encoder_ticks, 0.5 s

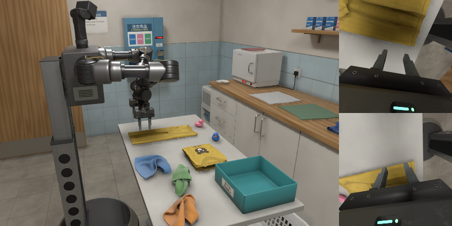R joints 90 11 -114 128 -71 -15 114, 349 -107 922, 0 0 -100, -100 0 0, 45. L joints 90 12 -115 128 -70 -15 114, 349 112 923, 0 -1 -100, -100 0 0, 45. Torso joints 817. Base. Camera 108 -1538 1533, 25 91 -34, 96 -27 -2
3067,2172,754,3500,1241,1881,3349,45,3074,2181,744,3507,1254,1878,3347,45,817,0,0,2048

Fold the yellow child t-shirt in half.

3066,2175,753,3504,1241,1878,3350,45,3073,2176,744,3507,1252,1878,3351,45,817,0,0,2079
